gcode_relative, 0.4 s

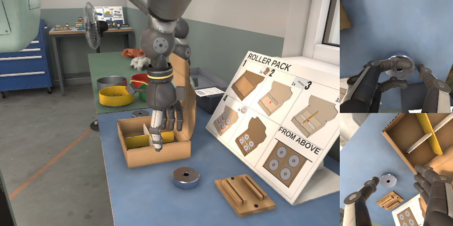R 399 -144 911, 7 4 -100, 58 81 8, 80, tips 0 -50 145, 23 49 147, 0 49 147, -23 49 147. L 578 171 822, 11 -3 -99, 25 97 0, 85, tips 0 58 145, 23 17 118, 0 -45 147, -23 17 118. Base. Camera 224 -747 1234, 27 88 -39, 95 -30 -1

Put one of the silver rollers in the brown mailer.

T1 G91 G1 X35.7 Y-56.6 Z-13.5 A-2.1 B3.2 C-20.3 S85.1
T2 G91 G1 X0.1 Y-0.4 Z0.0 A0.0 B0.0 C0.0 S84.6
